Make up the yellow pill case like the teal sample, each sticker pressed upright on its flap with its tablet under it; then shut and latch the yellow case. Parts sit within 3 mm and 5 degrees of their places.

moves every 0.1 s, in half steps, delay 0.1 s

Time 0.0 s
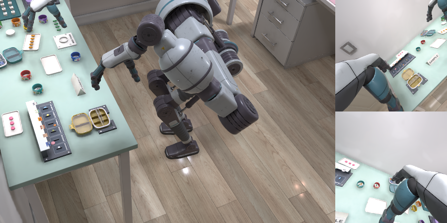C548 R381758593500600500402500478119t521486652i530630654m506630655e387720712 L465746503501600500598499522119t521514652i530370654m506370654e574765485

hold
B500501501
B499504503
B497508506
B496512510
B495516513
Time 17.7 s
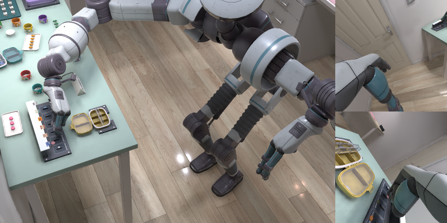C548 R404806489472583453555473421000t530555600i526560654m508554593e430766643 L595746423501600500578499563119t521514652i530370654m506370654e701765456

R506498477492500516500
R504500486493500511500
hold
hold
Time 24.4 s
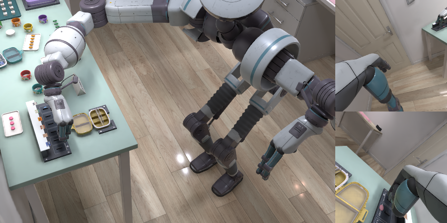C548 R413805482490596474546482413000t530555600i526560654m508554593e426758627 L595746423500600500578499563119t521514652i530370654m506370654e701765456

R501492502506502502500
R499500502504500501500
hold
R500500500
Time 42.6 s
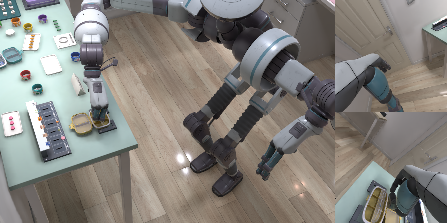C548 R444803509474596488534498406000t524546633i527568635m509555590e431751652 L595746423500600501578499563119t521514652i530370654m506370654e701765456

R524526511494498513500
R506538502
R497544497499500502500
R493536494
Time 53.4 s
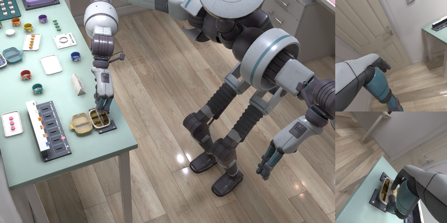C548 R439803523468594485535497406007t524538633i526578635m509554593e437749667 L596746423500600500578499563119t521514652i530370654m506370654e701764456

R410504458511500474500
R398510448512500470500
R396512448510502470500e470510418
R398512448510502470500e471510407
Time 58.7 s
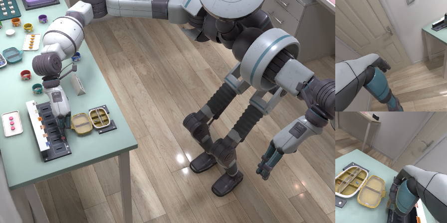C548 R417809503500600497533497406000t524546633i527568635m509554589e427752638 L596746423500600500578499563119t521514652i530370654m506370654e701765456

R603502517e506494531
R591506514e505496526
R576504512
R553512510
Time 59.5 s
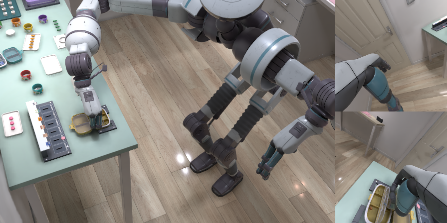C548 R440813507501600497533497406000t524546633i527568635m509554589e429753645 L595746423500600500578499563119t521514652i530370654m506370654e701765456

hold
hold
R500500500
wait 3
Rt499500500
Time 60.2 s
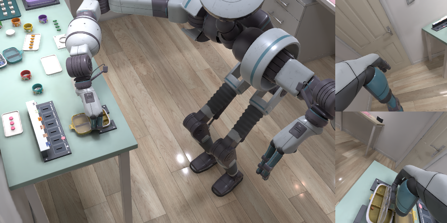C548 R441814507501600497533497406000t524546633i527568635m509554589e429753644 L595746423500600500578499563119t521514652i530370654m506370654e701765456

Rt500499500i500501500
hold
Rt500497500i499504500m500500501
Rt500494500i499507500m500500502
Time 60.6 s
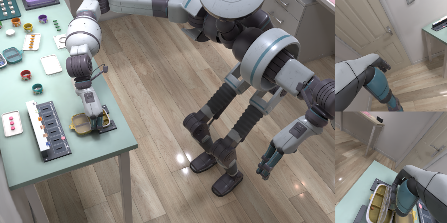C548 R441814507501600497533497406000t524545633i527569635m509554589e429753644 L595746423500600500578499563119t521514652i530370654m506370654e701765456

Rt500494500i499508500m500500503
hold
Rm500500502
hold
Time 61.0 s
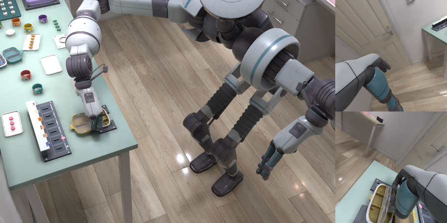C548 R441814507501600497533497406006t524539633i526577635m509554592e429753644 L595746423500600500578499563119t521514652i530370654m506370654e701765456

R498490499
R495472497
R476464488
R447472474e492486469
R420486460e489492454
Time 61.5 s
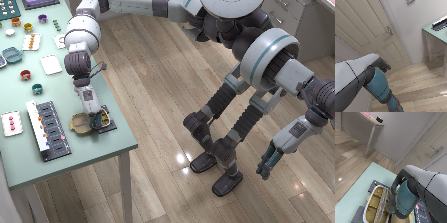C548 R437808505501600497533497406006t524539633i526577635m509554593e428752642 L596746423500600500578499563119t521514652i530370654m506370654e701765456

R401490451e489502441
R399502451e490508437
R402516455e492512438
R422526467e494512451
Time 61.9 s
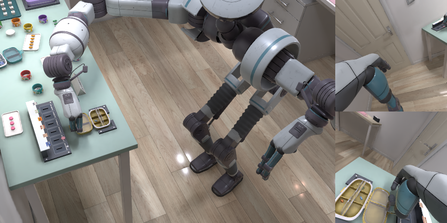C548 R418808496502600498534497406006t524539633i526577635m509554593e426753629 L595746423501600500578499563119t521514652i530370654m506370654e701765456

R447528480
R473522491
R489510495
hold
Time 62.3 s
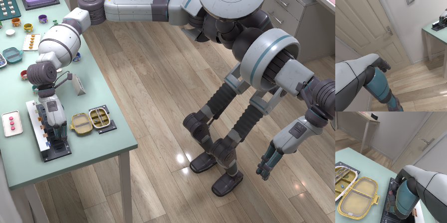C548 R408812492502600498534497406006t524539633i526577635m509554593e426755625 L595746423501600500578499563119t521514652i530370654m506370654e701765456

hold
hold
hold
R504506493t500497500i499503500
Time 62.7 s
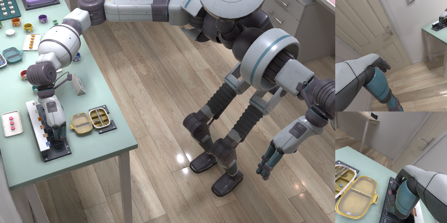C548 R408812492501600497533497406006t524539633i526577635m509554593e426755625 L595746423500600500578499563119t521514652i530370654m506370654e701765456

R506512485500498500500i499504500
R507516483
R503516488
R502516494
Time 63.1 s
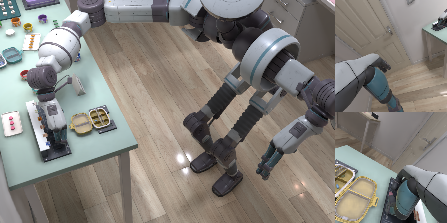C548 R409815489501600498534497406011t524536633i526581635m509554593e426756622 L595746423500600500578499563119t521514652i530370654m506370654e701765456

R501514498
hold
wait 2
Rt500504500i500497500
Rt501506500i501495500
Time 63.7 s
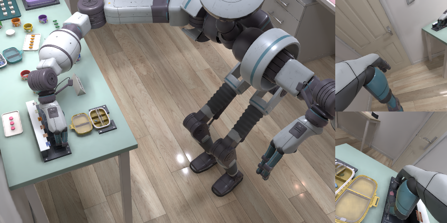C548 R409817489501600497534497406011t524536633i526581635m509554593e426757622 L595746423500600500578499563119t521514652i530370654m506370654e701765456

hold
Rt500503500i500495500
Ri500496500
Rt500501500i501496500
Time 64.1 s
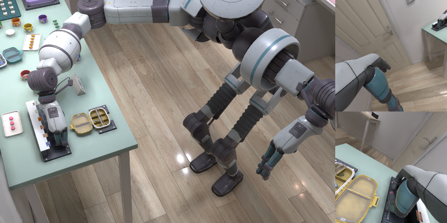C548 R409817489501600497534497406002t524542633i527575635m509554593e426757622 L595746423500600500578499563119t521514652i530370654m506370654e701765456

Rt500502500i501496500
Rt500503500i500496500
Rt500499500i499500500
R500502500m500500499
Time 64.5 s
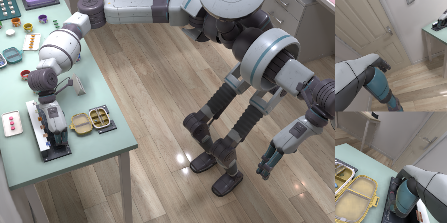C548 R409817489501600497534497406000t524543633i527571635m509554593e426757622 L595746423500600500578499563119t521514652i530370654m506370654e701765456

R500502500t500500499m500500498
R500500500t500501500i500499500m500500497
R500498500
hold
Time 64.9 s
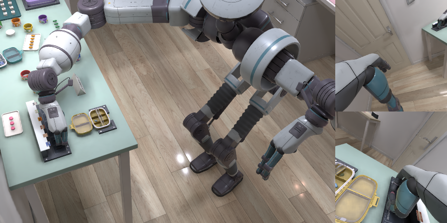C548 R409817489501600497534497406000t524543633i527571635m509554590e426757622 L595746423500600500578499563119t521514652i530370654m506370654e701765456

R500496500
R500492500
R500488500
R500484500
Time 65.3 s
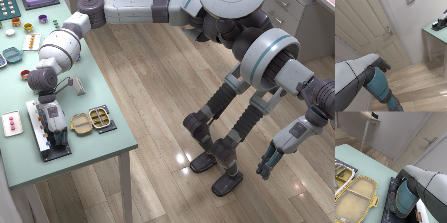C548 R409816489501600497534497406000t524543633i527571635m509554590e426757622 L595746423500600500578499563119t521514652i530370654m506370654e701765456

R500486500
hold
R500498500
hold
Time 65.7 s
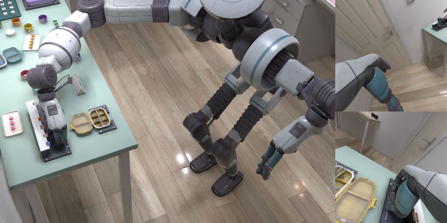C548 R409813489501600497534497406000t524543633i527571635m509554590e426756622 L595746423500600500578499563119t521514652i530370654m506370654e701765456

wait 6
R524482512e501484521
R548466529e501476542
R569458553498500506500e506474572
R578468574497500512500e512478596
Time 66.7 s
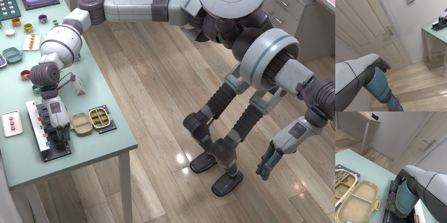C548 R415809492500600497534497406000t524543633i527571635m509554590e426752630 L595746423501600501578499563119t521514652i530370654m506370654e701765456

R581472586494500515500e519478608
R580476587494500515500e524482606
R577484576493500519500e526482598
R576494564491500525500
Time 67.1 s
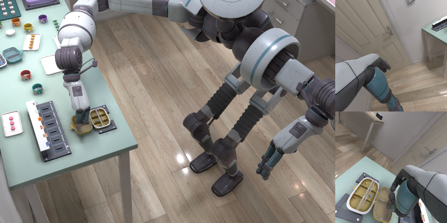C548 R431803509489599493534497406000t524543633i527571635m509554590e430748651 L595746423500600501578499563119t521514652i530370654m506370654e701765456

R573500546490500530500
R564506533490500530500
R542518520492498521500t500501500
R521532508495498511500
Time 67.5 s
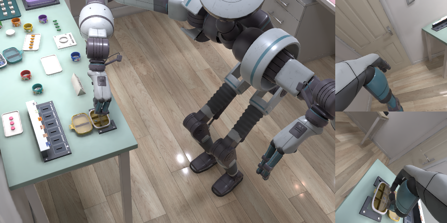C548 R444803517468594486535498406000t524543633i527571635m509554590e434748661 L596746423500600501578499563119t521514652i530370654m506370654e701765456

R502540499
R497542495i500499500
R495532495
R497524497
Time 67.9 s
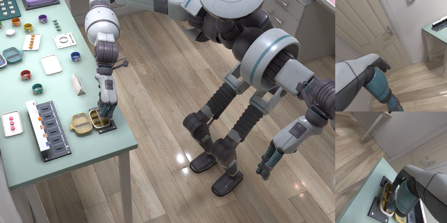C548 R445811517466593485535497406000t524544633i527570635m509554590e434752661 L595746423500600500578499563119t521514652i530370654m506370654e701765456

R496512499
Rt500501500
hold
hold
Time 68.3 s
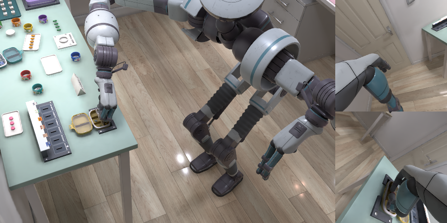C548 R444813517466593485535497406000t524544633i527570635m509554590e434752661 L595746423500600500578499563119t521514652i530370654m506370654e701765456

Rt500500499
Rt500497500i500504500m500500501
Rt500493501i499509500m500500503
Rt500492500i499510500
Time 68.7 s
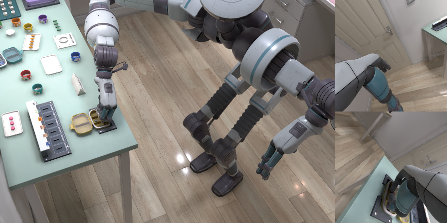C548 R444813517466593485535497406000t524543633i527572635m509554590e434752661 L595746423500600500578499563119t521514652i530370654m506370654e701765456

hold
Rm499500502
hold
hold
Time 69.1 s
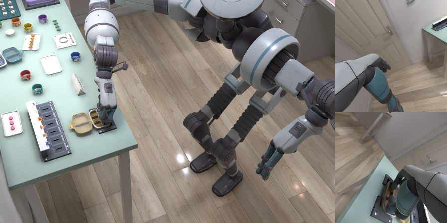C548 R444813517466593485535497406011t524536633i526580635m508554593e434752661 L595746423500600500578499563119t521514652i530370654m506370654e701765456

R500490500e499486498
R502474501
R501454498
R498446493501500498500m500500499
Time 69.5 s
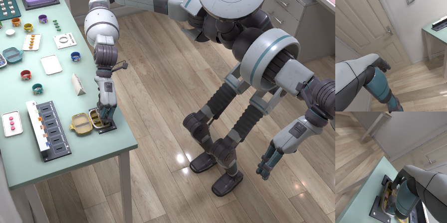C548 R445810517466593485535497406011t524536633i526581635m508554594e434750661 L595746423500600500578499563119t521514652i530370654m506370654e701765456

R478456473504500491500
R453480444508500479500
R432502422511500474500
R422512413512500470500e470502401
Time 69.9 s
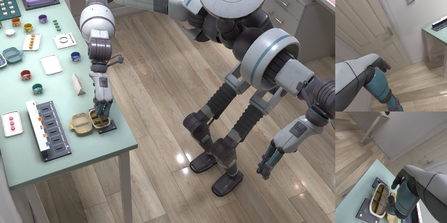C548 R439803510475596488535497406012t524535633i526581635m508554593e430748650 L596746424500600500578499563119t521514652i530370654m506370654e701765456

R420510413510500470500e474506394
R422508413510502472500e479510391
R428518419508502477500e485522393
R435530427506500485500e492524407
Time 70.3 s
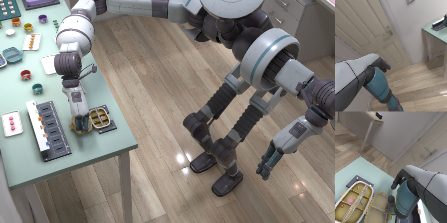C548 R424805493496600496534497406012t524535633i526581635m508554593e426751628 L595746423501600500578499563119t521514652i530370654m506370654e701765456

R448536445502500492500e496522429
R466530464
R482516483
R493506494
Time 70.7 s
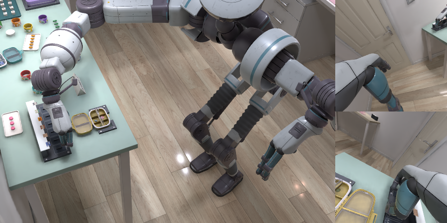C548 R415812483502600498534497406011t524535633i526581635m508554593e425754617 L595746423501600500578499563119t521514652i530370654m506370654e701765456

hold
R500500500
hold
hold
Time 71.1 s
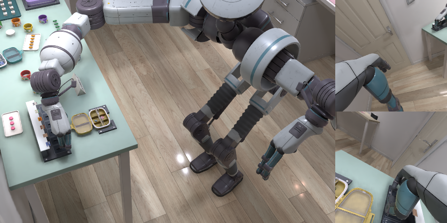C548 R414812482501600497534497406011t524535633i526581635m508554593e425754617 L595746423500600500578499563119t521514652i530370654m506370654e701765456

hold
R504508493t500503500i500497500
R506514485t500502499i500498499
R507520483t501508497i501492497m501500497
R504518486500502500500t500501500i500498500m501500500
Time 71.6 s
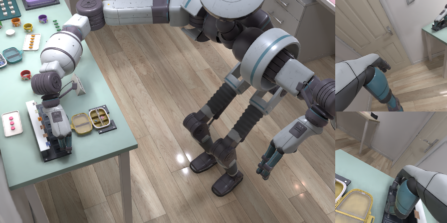C548 R415814480501600497534497406007t524538632i526578634m508554592e425756615 L595746423500600500578499563119t521514652i530370654m506370654e701765456

R502518492t500501500i500498500
R501512498t500506498i501493498m500500498
R500508500t500500501i500501501m499500501
Rt500502500i500498500m499500500
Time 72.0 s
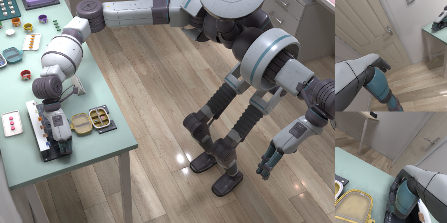C548 R416817479501600497533497406000t525543631i527572633m509554591e425757614 L595746423500600500578499563119t521514652i530370654m506370654e701765456

Rt500496502i499505502m500500502
hold
Rt500500501i500500501
Rt499504501i500496501
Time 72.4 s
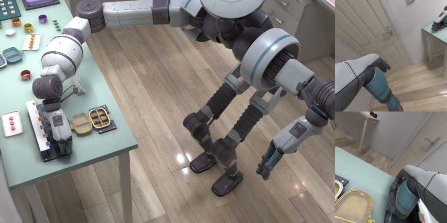C548 R416817479501600497533497406004t524541632i527575635m509554593e425757614 L595746423500600500578499563119t521514652i530370654m506370654e701765456

hold
Rt500505501i501496501
Rt500504500i500495500
hold
